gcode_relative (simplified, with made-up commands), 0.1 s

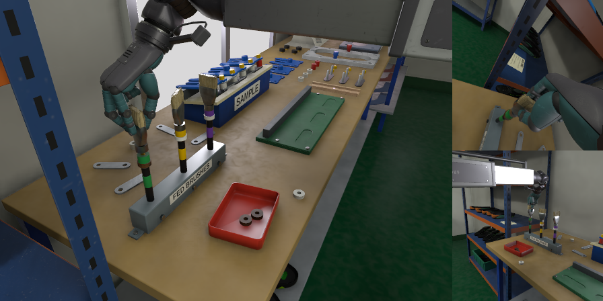R 764 175 221, 0 0 -100, 36 93 0, 11, tips 17 32 122, 23 59 122, 7 58 123, -8 28 67, -17 30 58. Camera 382 533 480, 42 -74 -53, -87 -49 0

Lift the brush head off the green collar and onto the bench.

G91 G1 X0.0 Y0.0 Z0.0 A0.0 B0.0 C0.0 S0.0
